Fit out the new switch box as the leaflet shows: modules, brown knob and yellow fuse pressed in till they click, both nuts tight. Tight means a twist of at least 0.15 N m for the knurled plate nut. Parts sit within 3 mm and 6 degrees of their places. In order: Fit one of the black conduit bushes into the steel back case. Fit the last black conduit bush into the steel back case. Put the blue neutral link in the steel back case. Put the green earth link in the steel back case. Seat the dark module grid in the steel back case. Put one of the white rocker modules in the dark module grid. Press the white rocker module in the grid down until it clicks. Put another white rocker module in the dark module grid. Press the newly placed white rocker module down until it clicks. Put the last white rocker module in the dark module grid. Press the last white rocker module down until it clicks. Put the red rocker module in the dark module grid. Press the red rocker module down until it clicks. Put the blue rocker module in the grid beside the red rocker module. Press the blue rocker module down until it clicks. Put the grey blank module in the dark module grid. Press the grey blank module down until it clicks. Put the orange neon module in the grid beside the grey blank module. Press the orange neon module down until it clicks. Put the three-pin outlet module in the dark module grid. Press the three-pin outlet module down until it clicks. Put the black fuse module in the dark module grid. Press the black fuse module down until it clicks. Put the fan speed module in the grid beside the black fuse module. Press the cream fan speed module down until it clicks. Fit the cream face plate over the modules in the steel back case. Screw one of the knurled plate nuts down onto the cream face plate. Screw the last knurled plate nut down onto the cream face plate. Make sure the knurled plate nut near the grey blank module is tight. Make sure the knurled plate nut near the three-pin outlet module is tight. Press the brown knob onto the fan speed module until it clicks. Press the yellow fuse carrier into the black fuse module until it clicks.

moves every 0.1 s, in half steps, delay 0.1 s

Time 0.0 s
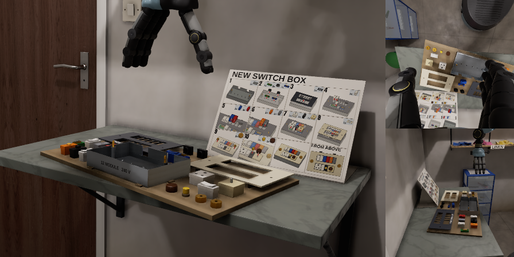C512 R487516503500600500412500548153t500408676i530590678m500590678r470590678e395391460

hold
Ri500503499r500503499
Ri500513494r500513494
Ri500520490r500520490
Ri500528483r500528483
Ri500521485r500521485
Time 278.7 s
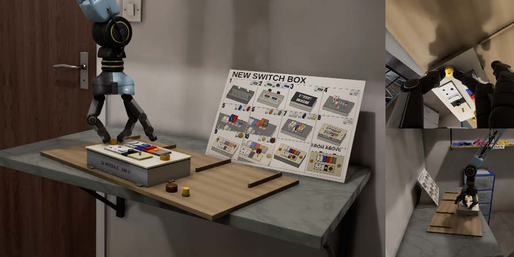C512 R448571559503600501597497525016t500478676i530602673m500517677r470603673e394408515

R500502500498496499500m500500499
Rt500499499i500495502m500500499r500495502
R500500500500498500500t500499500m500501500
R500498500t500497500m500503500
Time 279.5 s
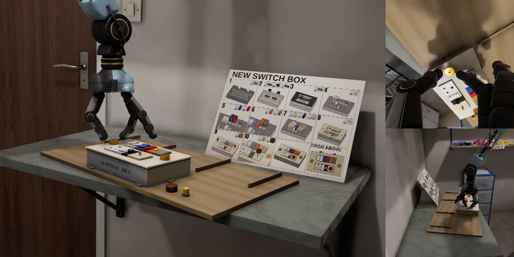C512 R447569559503600500597497526033t500470675i530608670m500527677r470607670e393407515

R500476500i500512490r500513490
Ri500508494m500501500r500511492
hold
Ri500503498
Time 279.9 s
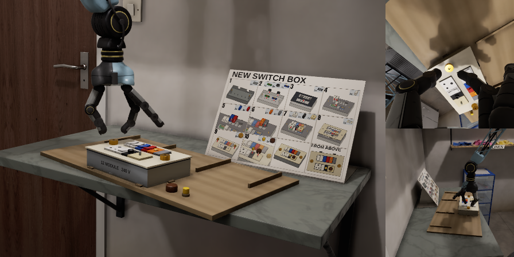C512 R447565559503600500597497526037t500469676i530623659m500529678r470623658e391405513

Rr500501499
Rt500492503m500508503
Rt500473506m500526505r500503497
Rt500455504i500502498m500546503
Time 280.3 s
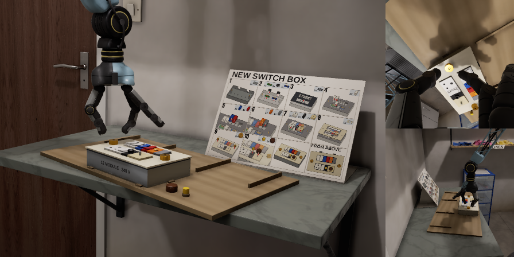C512 R447565559503600500597497526046t500465677i530623658m500534680r470623659e391405513

R500498500t500451499m500548498
Rt500461495m500536495
hold
Rt500489496
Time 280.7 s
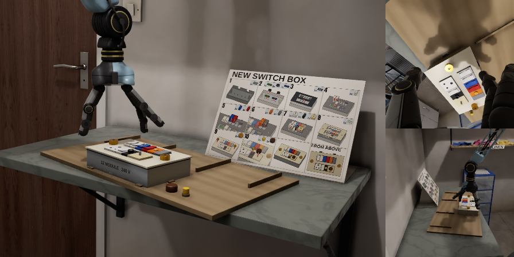C512 R447565559503600500597497526149t500414679i530623659m500586680r470622659e390405513

hold
Rt500499498i500502498m500500499r500503498
R502498501t500504499m500496499
R503496497500498500500t500507499m500493499
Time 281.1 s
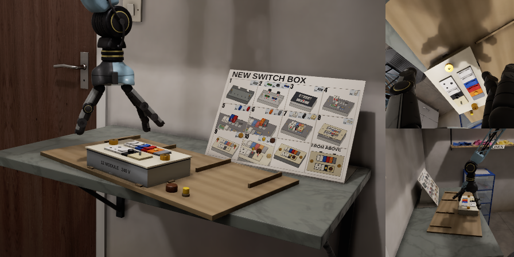C512 R448565559503600500597497526153t500409676i530623659m500589678r470623658e390405513

R509494490500492500500t500509500m500491500
R517492484500486500500t500510500m500490500
R528494477500482500500t500510500m500490500
R534498470500478500500t500508500m500489500
